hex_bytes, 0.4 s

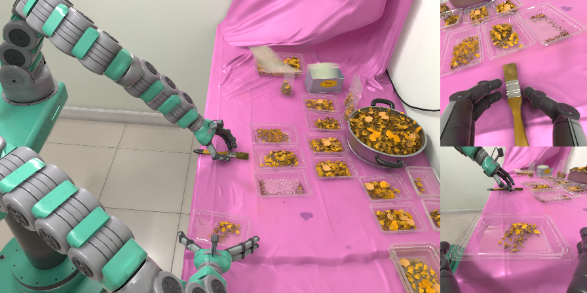R 37 905 583, 14 39 91, 99 -5 -14, 126, tips 0 -102 126, 12 102 129, -12 102 129. L 71 912 919, 70 71 -8, -28 18 -94, 35, tips 0 25 144, 12 -27 146, -12 -27 146. Camera 932, 3 69 72, 100 -5 0

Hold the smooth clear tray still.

7E88067E88008008000008008438378007A98278007A98277F4806805800800800DFB8007677FF80089B80280089B802
